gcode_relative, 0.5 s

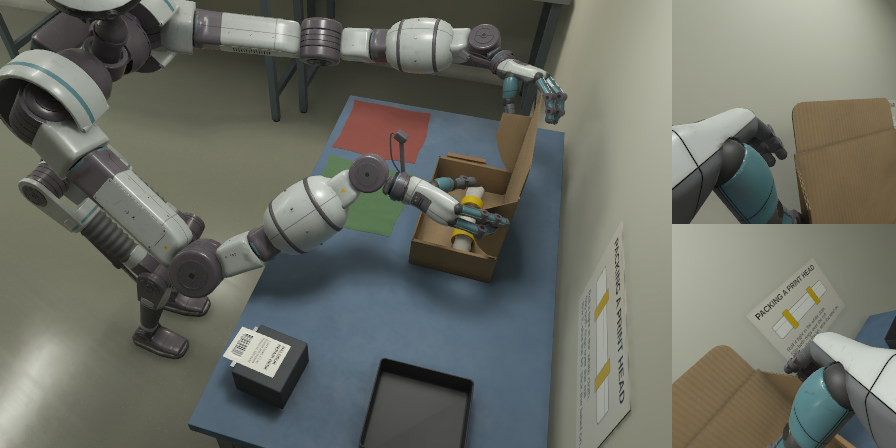R 1045 -101 1079, 79 53 -30, 56 -83 1, 106, tips 21 -11 152, 30 127 154, 6 105 155. L 1121 201 1093, 33 -67 -67, -78 21 -59, 75, tips 21 -10 153, 30 -105 155, 6 -106 154. Base. Camera 998 -1006 1939, -20 65 -74, 96 29 0

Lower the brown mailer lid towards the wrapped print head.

T1 G91 G1 X-10.5 Y15.9 Z-0.8 A-0.1 B-0.1 C0.4 S104.4
T1 M100 (middle) 0.5 -3.0 -0.8
T2 G91 G1 X-10.9 Y-16.1 Z-0.8 A0.0 B0.0 C0.0 S74.5
